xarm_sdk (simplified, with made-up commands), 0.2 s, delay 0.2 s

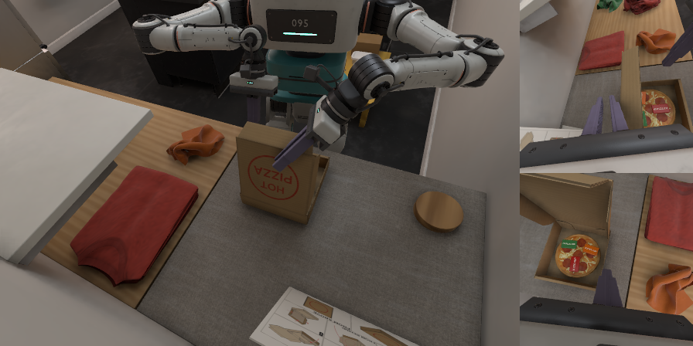R 406 -86 156, 39 1 -92, -5 -100 -3, 0. L 578 48 255, 30 -60 -74, -95 -10 -31, 16. Base. Camera 955 175 770, -53 -26 -81, -29 95 -11
right.set_servo_cartesian([406.4, -85.9, 156.2, -178.3, -23.2, -3.5])
right.set_gripper_position(0)
left.set_servo_cartesian([578.0, 48.3, 255.4, -157.4, -36.9, -97.9])
left.set_gripper_position(106)
base.move(0.0, 0.0, 0.0)

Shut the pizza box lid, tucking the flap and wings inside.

right.set_servo_cartesian([343.0, -58.4, 138.3, -176.4, -7.4, 0.2])
right.set_gripper_position(2)
left.set_servo_cartesian([510.2, 52.9, 223.9, -163.5, -34.1, -97.9])
left.set_gripper_position(107)
